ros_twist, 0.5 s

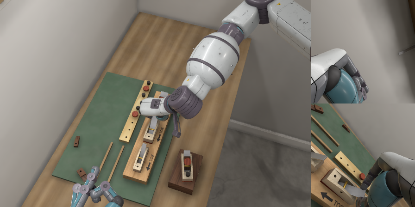R 624 -185 96, 3 -33 -94, 100 8 0, 8, tips 22 38 153, 24 77 155, 9 56 79. L 605 218 431, 34 -92 17, -94 -35 0, 0, tips 29 -54 100, 26 -59 154, 8 -54 93. Base. Camera 369 444 1130, 22 -54 -81, -92 -38 1

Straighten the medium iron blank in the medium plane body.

right_twist: {linear: {x: 0.001, y: -0.013, z: 0.010}, angular: {x: 0.00, y: 0.00, z: 0.00}}
right_gripper: {position: 0.000}
right_thumb: {thumb_x: 0.000, thumb_y: 0.009, thumb_z: -0.003}
right_index: {index_x: 0.002, index_y: -0.010, index_z: -0.003}
right_middle: {middle_x: 0.000, middle_y: 0.000, middle_z: 0.000}
left_twist: {linear: {x: 0.000, y: 0.000, z: 0.000}, angular: {x: 0.00, y: 0.00, z: 0.00}}
left_gripper: {position: 0.000}
left_thumb: {thumb_x: 0.000, thumb_y: 0.000, thumb_z: 0.000}
left_index: {index_x: 0.000, index_y: 0.000, index_z: 0.000}
left_middle: {middle_x: 0.000, middle_y: 0.000, middle_z: 0.000}
cmd_vel: {linear: {x: 0.000, y: 0.000}, angular: {z: 0.000}}
